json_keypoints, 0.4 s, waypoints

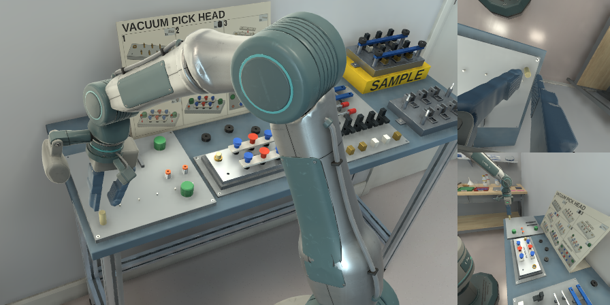R 496 239 73, 1 18 -98, 6 98 18, 22. Camera -151 403 824, 60 -44 -67, -51 -86 11
{"arm": {"points": [494.6, 216.9, 191.1, 495.0, 217.8, 69.2, 497.6, 259.4, 76.9]}}

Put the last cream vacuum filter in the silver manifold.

{"arm": {"points": [494.7, 216.6, 152.5, 495.0, 218.5, 30.7, 497.4, 260.0, 38.7]}}
